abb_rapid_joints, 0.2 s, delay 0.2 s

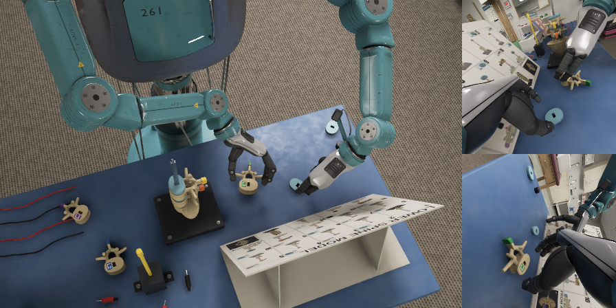R joints 70 1 -116 88 10 -57 48, 431 88 58, 50 -21 -84, 39 92 0, 63, tips 15 8 125, 24 86 125, 6 86 125. L joints 60 41 -81 60 120 -53 -54, 485 223 57, -29 -19 -94, -55 84 0, 32, tips 15 -15 125, 15 -79 125, 6 -43 75. Torso joints 392. Base. Camera 921 -142 1151, -45 17 -87, 32 95 1
T_ROB_R: MoveAbsJ [70.1,0.9,-116.2,88.2,10.0,-57.3,48.0], vmax, fine, tool0;
T_ROB_R: g_MoveTo 62.6;
T_ROB_R: Set_thumb [15.1,8.1,124.6];
T_ROB_R: Set_index [24.0,85.6,125.5];
T_ROB_R: Set_middle [6.4,85.8,125.2];
T_ROB_L: MoveAbsJ [59.6,40.9,-80.7,60.0,120.3,-52.8,-54.5], vmax, fine, tool0;
T_ROB_L: g_MoveTo 31.6;
T_ROB_L: Set_thumb [14.8,-14.7,124.7];
T_ROB_L: Set_index [15.2,-79.4,125.5];
T_ROB_L: Set_middle [6.4,-43.1,74.6];
Set_torso [392.1];
Set_base [0.0,0.0,0.0];

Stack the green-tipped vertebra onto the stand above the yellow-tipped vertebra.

T_ROB_R: MoveAbsJ [68.4,0.4,-116.4,85.7,8.5,-55.9,48.3], vmax, fine, tool0;
T_ROB_R: g_MoveTo 58.4;
T_ROB_R: Set_thumb [15.1,10.1,124.6];
T_ROB_R: Set_index [24.0,83.7,125.5];
T_ROB_R: Set_middle [6.4,83.8,125.2];
T_ROB_L: g_MoveTo 31.8;
T_ROB_L: Set_thumb [14.9,-14.6,124.8];
T_ROB_L: Set_index [15.3,-79.7,125.5];
T_ROB_L: Set_middle [6.4,-43.1,74.7];
